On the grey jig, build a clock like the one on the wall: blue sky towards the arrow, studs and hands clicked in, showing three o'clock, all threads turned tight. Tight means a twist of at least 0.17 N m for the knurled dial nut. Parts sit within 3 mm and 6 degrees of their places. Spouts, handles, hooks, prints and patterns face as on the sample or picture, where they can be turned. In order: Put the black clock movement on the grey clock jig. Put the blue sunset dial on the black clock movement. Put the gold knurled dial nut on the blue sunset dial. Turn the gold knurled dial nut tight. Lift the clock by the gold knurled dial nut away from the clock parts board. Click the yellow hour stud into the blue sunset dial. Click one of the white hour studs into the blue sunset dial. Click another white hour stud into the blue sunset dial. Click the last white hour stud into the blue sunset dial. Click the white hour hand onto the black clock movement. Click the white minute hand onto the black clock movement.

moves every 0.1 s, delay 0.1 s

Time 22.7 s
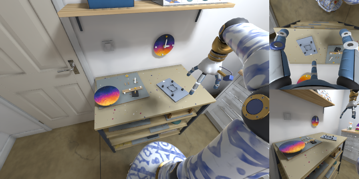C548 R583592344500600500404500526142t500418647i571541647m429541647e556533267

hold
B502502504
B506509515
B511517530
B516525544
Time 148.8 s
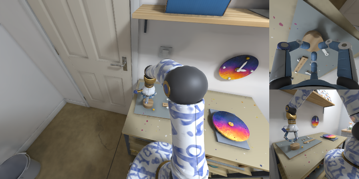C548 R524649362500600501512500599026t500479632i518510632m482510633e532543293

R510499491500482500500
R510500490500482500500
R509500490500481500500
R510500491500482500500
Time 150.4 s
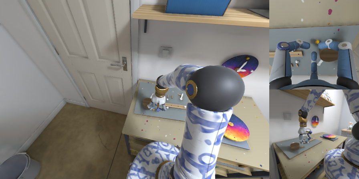C548 R539656348500600500427500568026t500479632i518510632m482510633e541539288

R500500500
hold
hold
hold
R498506501
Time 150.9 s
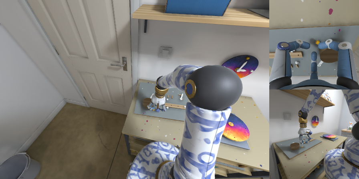C548 R539656348500600500427500568026t500479632i518510632m482510633e541539288

R497513501
R498517500
R498517500501500500500
R499514500
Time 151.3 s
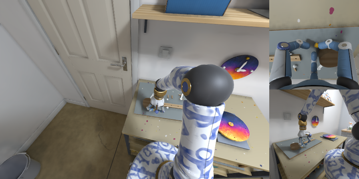C548 R538663348500600500427500568026t500479632i518510632m482510633e540542292

R500509500
hold
R500501500
Rt500502500i498499500m503499500
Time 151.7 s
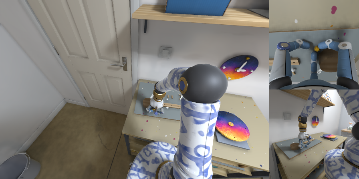C548 R538665348500600500427500568026t500479632i518510632m482510633e540543294

Rt500505500i496498500m505498500
Rm505497500
Rt500504500i496498500
Rt500500499i498499499m502498498
Rt500502498i495497497m505497496
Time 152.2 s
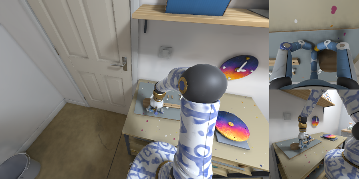C548 R537665348500600501427500568016t500485632i515508633m486508633e540543294

hold
Rt500502499
hold
hold
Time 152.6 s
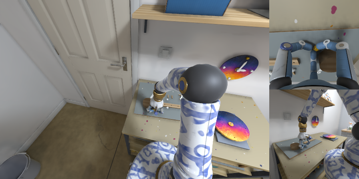C548 R538665348500600501427500568013t500486630i515507632m487505632e540543294

R500498500
R500497500
R500495499
R500495499t500499501i496500498m504500499
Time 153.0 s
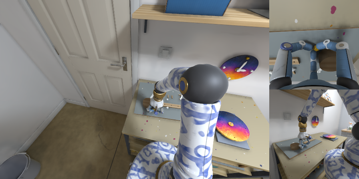C548 R537664348500600501427500568013t500486630i515507632m487505632e540542293

R500495500t500500501i495499497m505500497
R500495501t500501500
R500495500t500501499m505499497
R500495500
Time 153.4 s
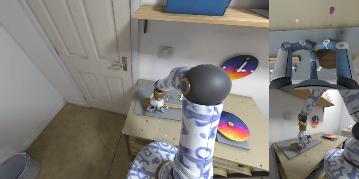C548 R537662348500600501427500568013t500487631i515507632m487505631e540541291

R500496500
R501496500
hold
R500499500
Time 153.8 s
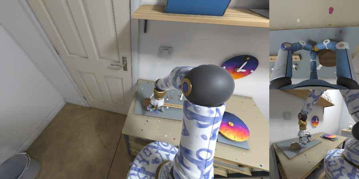C548 R538660348500600501427500568013t500487630i515507632m487505631e541541291

hold
hold
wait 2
R502491500500500499500
R504483501499498497500
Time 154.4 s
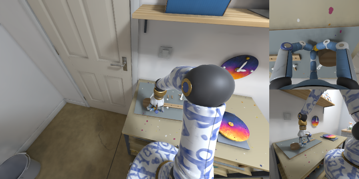C548 R538659348501600501427500568013t500487630i515507632m487505631e540540289

R511484502498495493500
R519489503497493488500
R523494504496492485500
R523497504496492484500
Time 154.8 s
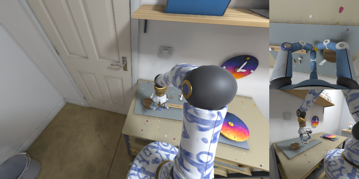C548 R546653350517599497422515560013t500487630i515507632m487505631e538540289

R523498504496492484500
R523499504495492484500
R524499504494492484500
R524499504494492485500
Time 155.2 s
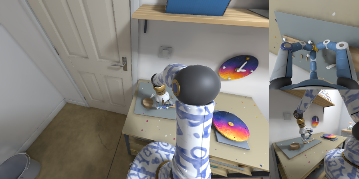C548 R557653351540591493421538549013t500487630i515507632m487505631e535543294

R524499504494493485500
R523499504493493484500
R523499504493493484500
R523499504493493485500
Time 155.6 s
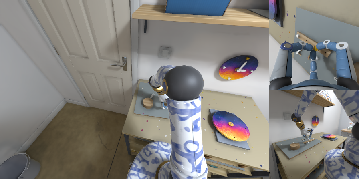C548 R568652353561579489428560535013t500487630i515507632m487505631e531548300

R524499504492493485500
R524499504491494485500
R524499504491494485500
R523500504492495485500
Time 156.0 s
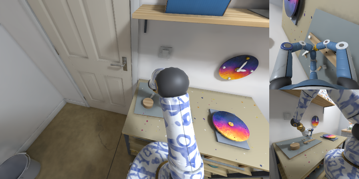C548 R580651354577562486441578519013t500487630i515507632m487505631e527554306

R520504503492496487500
R516507503493496490500
R511510501496498494500
R504511500499499497500
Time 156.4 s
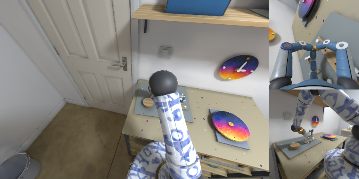C548 R587653356586548485453588508013t500487630i515507632m487505631e524562313

R501507500
hold
hold
hold
hold
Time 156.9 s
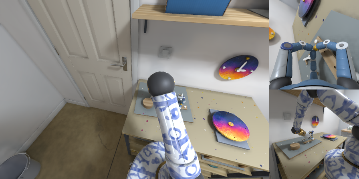C548 R587655356587547485454588508013t500487630i515507632m487505631e523564314

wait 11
R499505501
R499510501
R499510502
R499508501
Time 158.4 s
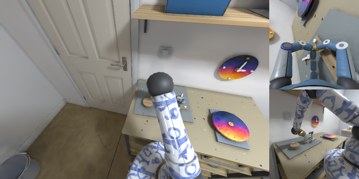C548 R587658356587547485454588508013t500487630i515507632m487505631e523566316

R499506500
R499505500
R499504500
R499503500
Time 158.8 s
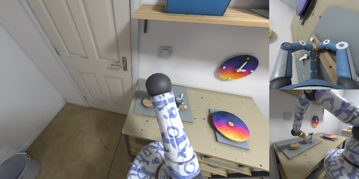C548 R586661356587547485454588508013t500487630i515507632m487505631e523568317

hold
R500501500
hold
R500501500
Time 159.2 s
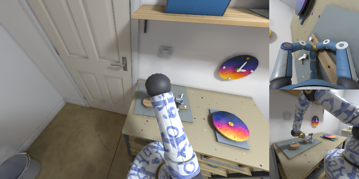C548 R586661356587547485454588508012t500487630i515506632m487503631e522568317

hold
R499500501
R498500501
hold
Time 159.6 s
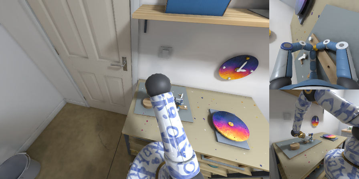C548 R586662356587547485454588508012t500487630i515506632m487503631e522568317

R499501500
R498501501
hold
R499500500
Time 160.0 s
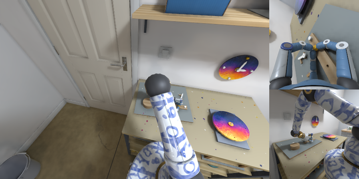C548 R585662357587547485454588508012t500487630i515506632m487503631e522569317

R499500500
hold
hold
hold
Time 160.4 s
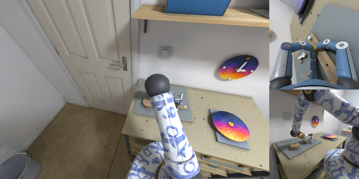C548 R585662357587547485454588508012t500487630i515506632m487503631e522569317

Rt500499501m504501499
Rt500498501i497501499m501502500
R500499500t500496502i499502500m498504501
Rt500496502i500503501m497505501
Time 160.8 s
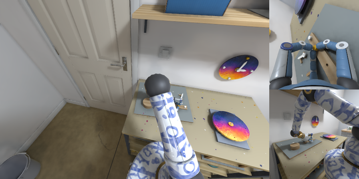C548 R585662357587547485454588508014t500486631i515506632m487504631e522568317

Rm498505501
Ri501503501
hold
Rm499502501
Ri501503501m499503501
R500500500
hold
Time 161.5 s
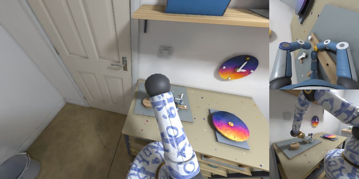C548 R585661357587547485454588508019t500482633i515509632m485509632e522568317

R500499500i501503501
R500498500m498503502
R500496500
R500493500i501501500m499500500
R500490500i500499499m501498499
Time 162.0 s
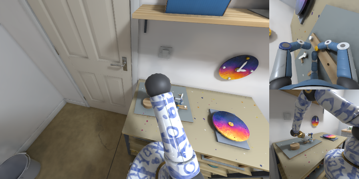C548 R585660357587547485454588508022t500482633i516511633m483511634e522567316

R500490500i500498499
hold
hold
hold
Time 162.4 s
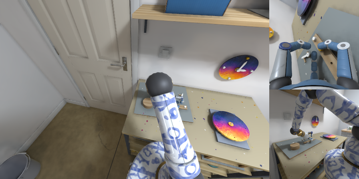C548 R585657357587547485454588508021t500482633i516509632m484509633e523565315

R500491499500501501500t500499500
R500482500501501503500
R501483500504502507500
R501489499507503511500
